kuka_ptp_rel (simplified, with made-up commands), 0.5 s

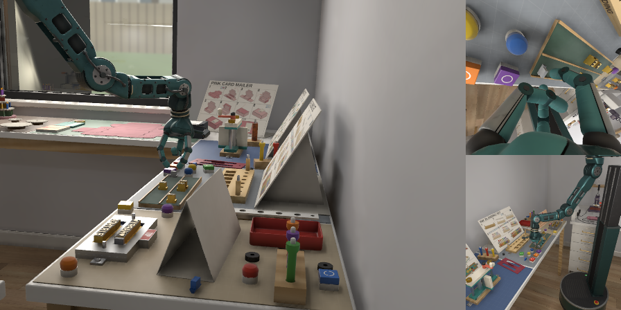R joints -22 30 60 10 -79 136, 495 139 51, -18 -39 -90, -38 -82 43, 32, tips 0 29 107, 18 11 153, -19 11 153. Torso joints 831. Base. Camera 282 -1251 372, 27 94 -20, 96 -27 4

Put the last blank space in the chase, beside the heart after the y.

PTP_REL {A1 0.18, A2 0.54, A3 -2.90, A4 0.24, A5 2.19, A6 -0.55}
